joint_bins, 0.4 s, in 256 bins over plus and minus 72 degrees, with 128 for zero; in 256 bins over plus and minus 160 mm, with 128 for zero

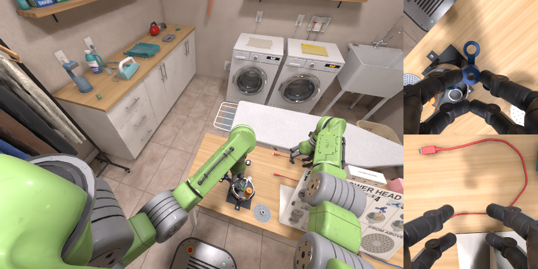R joints 12 33 41 17 144 111 -135, 638 -317 986, 0 0 -100, -5 -100 0, 35, tips 18 -26 146, 18 25 147, -18 25 146, -18 -25 146. L joints -30 -23 85 51 58 -145 -47, 426 -1 1049, 1 0 -100, 71 71 1, 17, tips 18 16 146, 18 -17 146, -18 -6 143, -18 6 143. Torso joints 839. Base. Camera 107 23 1681, 60 20 -77, 32 -95 0

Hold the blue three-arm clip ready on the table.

128 128 128 128 128 128 128 71 128 128 128 128 128 128 128 128 128 128 128 128 115 156 118 109 129 126 121 3 128 129 128 128 126 129 128 126 128 128 129 128 128 128 128 128
